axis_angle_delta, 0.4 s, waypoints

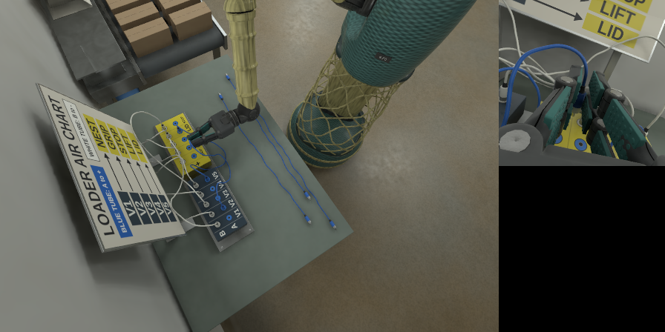R 837 -490 981, 86 -51 -5, -51 -86 6, 12. Base. Camera 1116 -165 1809, -32 -12 -94, -45 89 4

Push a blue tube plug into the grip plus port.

position: 1.3 0.1 -4.5; rotation: 0.18 -0.90 -0.40 4.4; gripper: 0.0
base: 0.0 0.0 0.0
